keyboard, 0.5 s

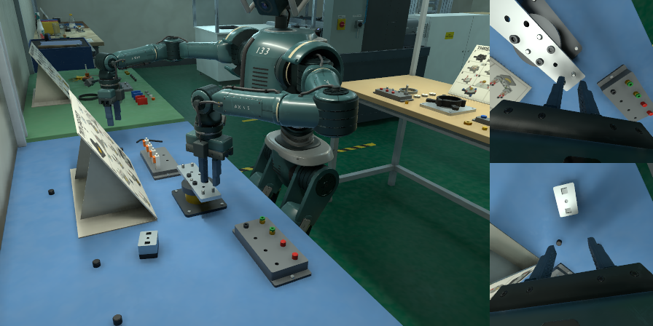R -478 449 1357, 0 100 -1, 9 1 100, 58. L -86 448 877, 0 100 1, 86 1 -51, 26. Base. Camera 556, 0 42 91, 100 -1 0

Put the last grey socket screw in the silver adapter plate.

L> d42 f8 s42 q39
